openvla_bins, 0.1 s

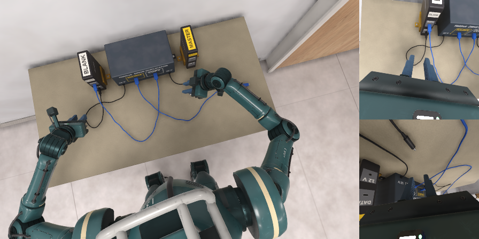R 28 -139 1001, -60 6 80, -13 98 -16, 25. L -385 -6 882, -2 -41 91, 100 -5 0, 26. Base. Camera 1054, -1 -16 -99

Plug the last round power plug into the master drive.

140 130 134 128 126 111 57 128 128 128 128 128 128 60 128 128 128
